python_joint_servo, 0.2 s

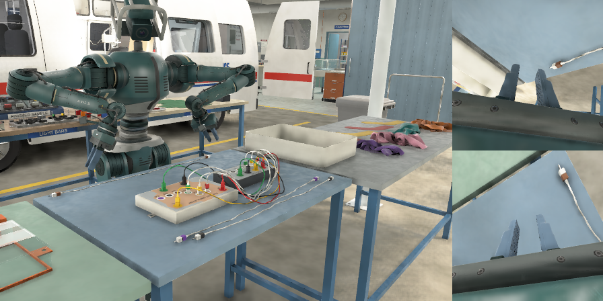R joints 89 79 -113 136 63 -101 -12, 268 -389 125, -9 -48 -87, -96 28 -6, 29. L joints 92 34 -121 137 79 -103 46, 256 236 123, 0 58 -81, -87 -40 -29, 27. Torso joints 490. Base. Camera 1469 -1053 523, -64 73 -25, 75 66 2
right.servo_j([1.548, 1.372, -1.969, 2.382, 1.091, -1.770, -0.211])
right.gripper.move(0.029)
left.servo_j([1.614, 0.589, -2.107, 2.394, 1.373, -1.799, 0.799])
left.gripper.move(0.027)
torso.move(0.490)
base.move(0.000, 0.000, 0.000)

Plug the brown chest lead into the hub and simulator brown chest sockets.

right.servo_j([1.467, 1.365, -2.041, 2.426, 0.962, -1.835, -0.151])
left.servo_j([1.545, 0.499, -2.163, 2.385, 1.379, -1.833, 0.786])
